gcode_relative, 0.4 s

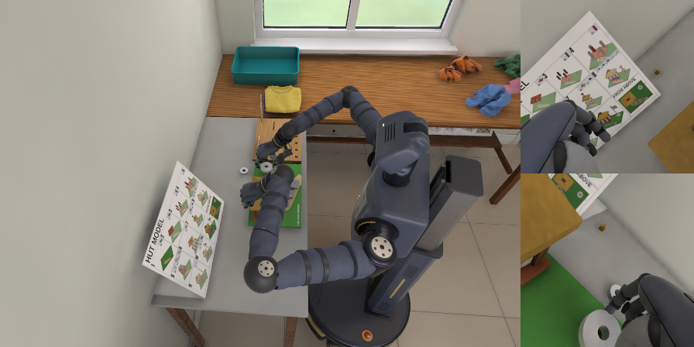R 543 -201 59, 0 0 -100, 91 42 0, 34, tips 15 12 124, 15 76 125, 6 45 62, -10 43 55, -22 42 51. L 483 98 209, 0 0 -100, -99 -13 0, 27, tips 14 -17 124, 15 -76 126, 6 -43 74, -10 -40 66, -21 -40 59. Base. Camera 201 717 1187, 24 -59 -77, -94 -33 -4

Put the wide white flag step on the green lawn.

T1 G91 G1 X0.7 Y0.4 Z-6.4 A0.0 B0.0 C0.0 S18.8
T2 G91 G1 X0.0 Y0.0 Z0.0 A0.0 B0.0 C0.0 S27.6
